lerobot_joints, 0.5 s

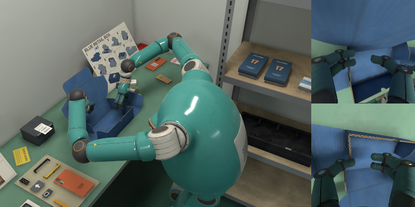R joints 76 79 -64 120 -87 61 145, 432 -187 75, 7 35 -93, -3 94 35, 32, tips 0 -26 130, 12 24 131, -12 24 130. L joints 84 31 -53 82 -107 75 -42, 561 -48 92, 16 -41 -90, -27 -89 36, 31, tips 0 25 130, 12 -24 131, -12 -23 130. Torso joints 444. Base. Camera -188 1023 1201, 26 -73 -63, -95 -33 -1
{"right_j1.pos": 75.8, "right_j2.pos": 78.8, "right_j3.pos": -64.4, "right_j4.pos": 119.7, "right_j5.pos": -87.3, "right_j6.pos": 61.4, "right_j7.pos": 145.4, "right_grip.pos": 26, "right_thumb_x.pos": 0.0, "right_thumb_y.pos": -25.6, "right_thumb_z.pos": 130.0, "right_index_x.pos": 11.5, "right_index_y.pos": 24.0, "right_index_z.pos": 130.6, "right_middle_x.pos": -11.5, "right_middle_y.pos": 23.6, "right_middle_z.pos": 130.2, "left_j1.pos": 84.2, "left_j2.pos": 31.1, "left_j3.pos": -53.0, "left_j4.pos": 82.2, "left_j5.pos": -107.0, "left_j6.pos": 75.4, "left_j7.pos": -41.9, "left_grip.pos": 25, "left_thumb_x.pos": 0.0, "left_thumb_y.pos": 25.0, "left_thumb_z.pos": 129.5, "left_index_x.pos": 11.5, "left_index_y.pos": -24.3, "left_index_z.pos": 130.8, "left_middle_x.pos": -11.5, "left_middle_y.pos": -23.0, "left_middle_z.pos": 129.9, "t1.pos": 444.4, "forward.pos": 0.0, "left.pos": 0.0, "turn_left.pos": 0.0}

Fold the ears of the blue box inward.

{"right_j1.pos": 74.7, "right_j2.pos": 78.8, "right_j3.pos": -64.7, "right_j4.pos": 119.5, "right_j5.pos": -87.3, "right_j6.pos": 60.3, "right_j7.pos": 144.8, "right_grip.pos": 34, "right_thumb_x.pos": 0.0, "right_thumb_y.pos": -36.6, "right_thumb_z.pos": 135.0, "right_index_x.pos": 11.5, "right_index_y.pos": 24.7, "right_index_z.pos": 130.9, "right_middle_x.pos": -11.5, "right_middle_y.pos": 24.4, "right_middle_z.pos": 131.0, "left_j1.pos": 78.1, "left_j2.pos": 35.7, "left_j3.pos": -54.3, "left_j4.pos": 97.6, "left_j5.pos": -107.7, "left_j6.pos": 77.3, "left_j7.pos": -31.9, "left_grip.pos": 25, "left_thumb_x.pos": 0.0, "left_thumb_y.pos": 25.6, "left_thumb_z.pos": 129.5, "left_index_x.pos": 11.5, "left_index_y.pos": -24.0, "left_index_z.pos": 130.7, "left_middle_x.pos": -11.5, "left_middle_y.pos": -24.5, "left_middle_z.pos": 130.3, "t1.pos": 443.5, "forward.pos": 0.0, "left.pos": 0.0, "turn_left.pos": 0.0}
